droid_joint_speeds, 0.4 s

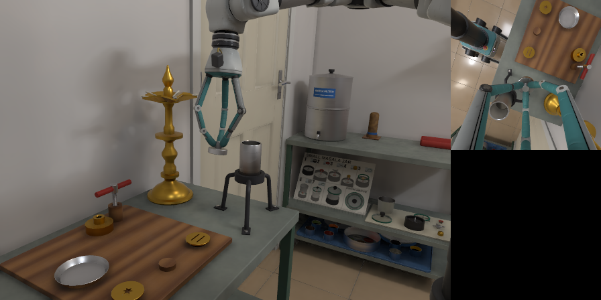R joints 111 44 -110 120 103 -71 77, 510 -110 207, -3 14 -99, 99 -11 -5, 11, tips 0 -12 199, 10 5 200, -11 6 199. Torso joints 356. Camera 78 528 400, 52 -81 -27, -84 -55 2

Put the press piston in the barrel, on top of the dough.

[0.23, 0.32, -0.08, 0.30, -0.06, -0.26, -0.01, 1.00, 0.000, 0.000, 0.000, 0.000, 0.000, 0.000, 0.000, 0.000, 0.000, 0.000]
